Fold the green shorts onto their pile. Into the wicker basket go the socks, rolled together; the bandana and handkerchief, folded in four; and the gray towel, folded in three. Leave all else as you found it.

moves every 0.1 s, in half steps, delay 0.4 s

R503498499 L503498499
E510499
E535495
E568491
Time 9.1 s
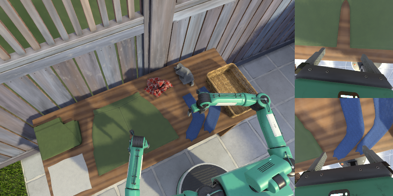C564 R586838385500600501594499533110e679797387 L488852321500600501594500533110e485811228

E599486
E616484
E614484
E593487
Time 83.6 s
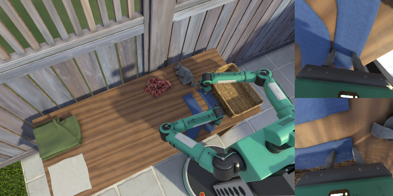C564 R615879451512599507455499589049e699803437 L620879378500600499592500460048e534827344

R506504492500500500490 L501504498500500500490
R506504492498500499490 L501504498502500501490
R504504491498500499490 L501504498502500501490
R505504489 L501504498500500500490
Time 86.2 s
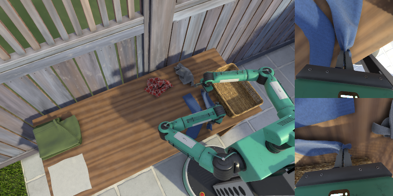C564 R614868445512599506455500589003e700799438 L618869377500600500592500461003e532823344

R465502480497500505500e470502494 L459500480
R465500480497500505500 L459502480
R465498480497500505500 L459502480
R464500478499500506500 L460500478
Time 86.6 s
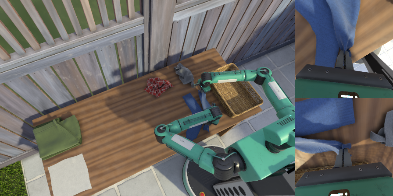C564 R608867442509599504455501589003e696800437 L610867374500600500592500461003e526820338

R466500479499500506500 L459500480
R468502480497500505500 L461502480
R467504481497500505500 L462504481
R469508482497500505500 L464508482
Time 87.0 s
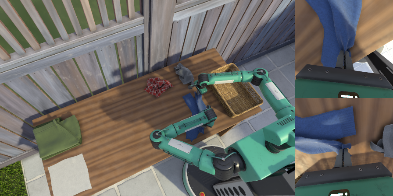C564 R599867437505600502455501589003e689801435 L600868369500600500592500461003e517818326

R472516484 L468516484e483486462
R478526487 L474524485
R482532487 L480530490
R487534489 L484534492
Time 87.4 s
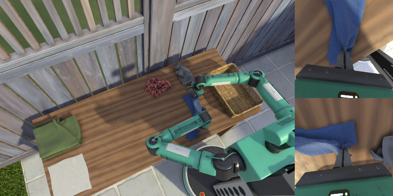C564 R592868434502600500455501589003e685802434 L593868366500600500592500461003e513816318

R493528492 L490526493
R496518496 L494516495
L497506496
L501502498
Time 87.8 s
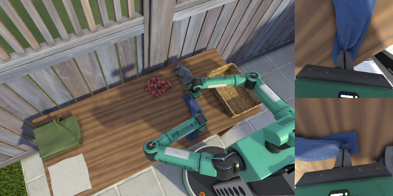C564 R587873431501600500455501589003e680806432 L586873363500600500592500461003e510814311

hold
hold
hold
hold
